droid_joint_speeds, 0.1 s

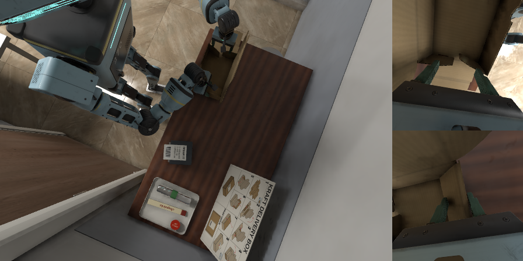R joints 56 9 -59 94 21 -95 64, 486 -19 56, 37 1 -93, -8 -100 -4, 46. L joints 60 31 -47 94 54 -103 -53, 491 208 88, 0 -5 -100, -99 11 -1, 84. Torso joints 486. Base. Camera 504 -337 1127, -2 9 -100, 96 28 0

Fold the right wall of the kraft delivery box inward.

[-0.10, 0.00, -0.05, -0.12, -0.09, 0.18, 0.00, 0.67, 0.00, 0.00, 0.00, 0.00, 0.00, 0.00, 0.00, 0.23, 0.000, 0.000, 0.000, 0.00]
